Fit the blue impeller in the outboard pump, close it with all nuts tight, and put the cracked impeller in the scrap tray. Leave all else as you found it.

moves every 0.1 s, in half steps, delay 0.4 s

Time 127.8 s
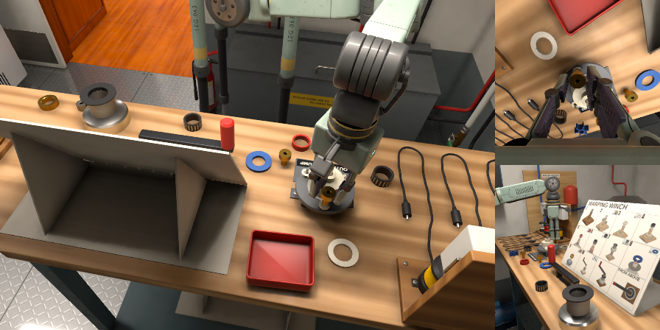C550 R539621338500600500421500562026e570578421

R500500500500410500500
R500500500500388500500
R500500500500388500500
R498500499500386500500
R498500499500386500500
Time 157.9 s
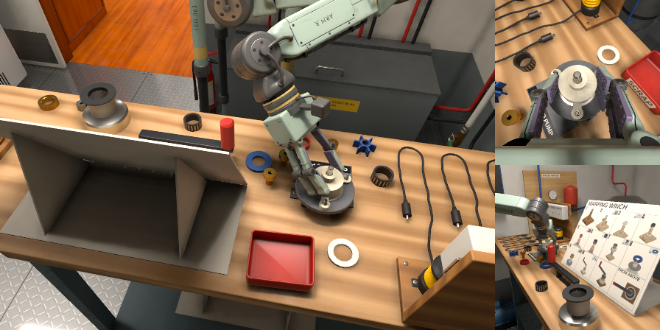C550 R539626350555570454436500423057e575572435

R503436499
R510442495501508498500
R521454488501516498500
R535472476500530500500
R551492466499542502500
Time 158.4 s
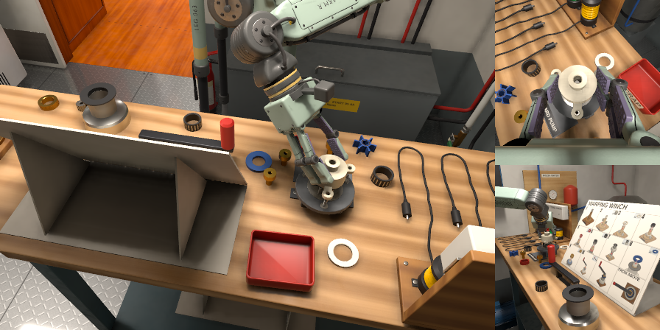C550 R539614350555570454436500423057e574567438

R561512461500550500500
R565532460498554499500
R566552458498556499500
R566570458498556499500
R558574462497552501500
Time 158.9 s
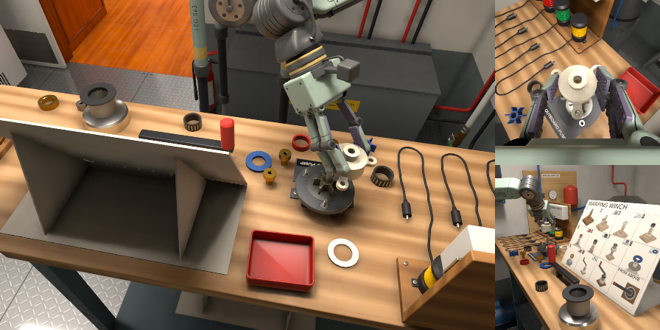C550 R548607344542571443420500440057e579573451

R553576467497546501500
R539570477498532499500
R523564487500520500500
R508552494500510500500
R501542498
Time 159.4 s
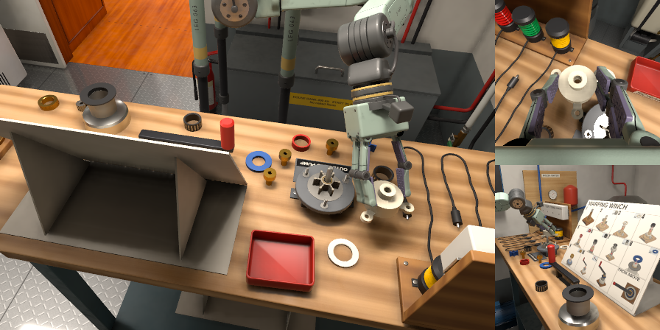C550 R562620334515570430402500479057e584590461

R500526500
R499516502
R500506500
R500502500500500500515
hold
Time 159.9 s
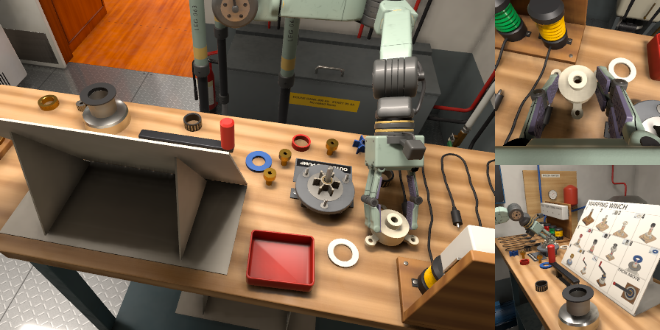C550 R568635331503570428400500496057e585602463

hold
hold
hold
hold
hold
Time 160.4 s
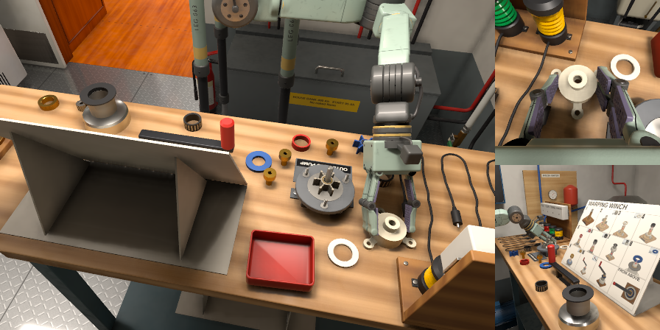C550 R568636331503570428400500496065e585603463

hold
R500492500
R500482500
R500464500
R497452501500498500500
R487446506500490500500
R474446515500480500488
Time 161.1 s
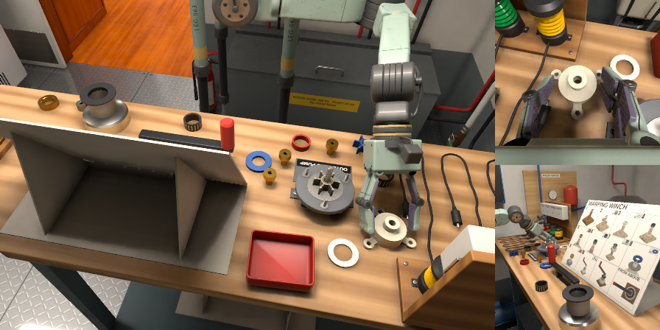C550 R568634331503570428400500496072e585602463

R458456524502466501500
R447462533502456501500
R438468537500448500500
R437474539500446500500
R435482540500444500500
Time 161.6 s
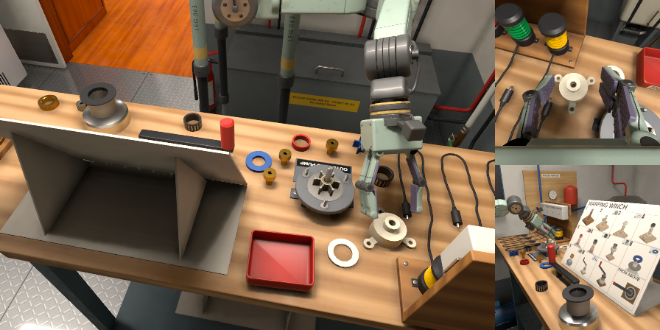C550 R563622334512570430402500483066e584593462

R436492540501444498500e472436417
R442502538501450498500
R449510534500456500500
R465526522502470501500
R481538513502482501500
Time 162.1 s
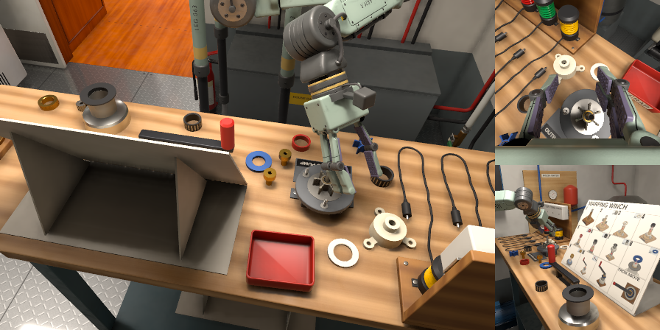C550 R548616344543570442420500440060e580578448

R492542506
R497536501
R500526500
R500516500502500501479
hold
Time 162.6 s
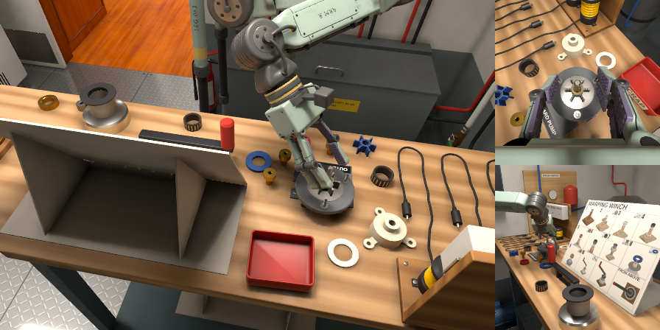C550 R540623350555569454436500423060e576575435

hold
hold
hold
hold
hold
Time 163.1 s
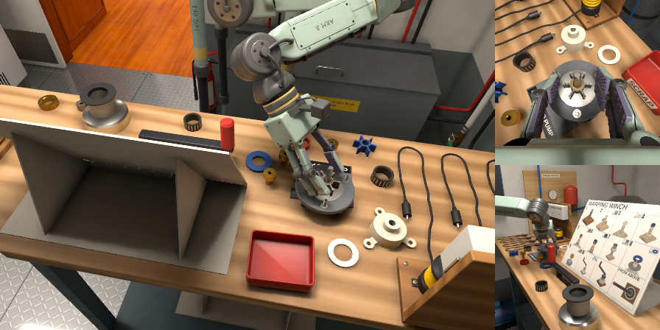C550 R540626350555570455436501423049e576577434

hold
hold
hold
R501496498
R501494498
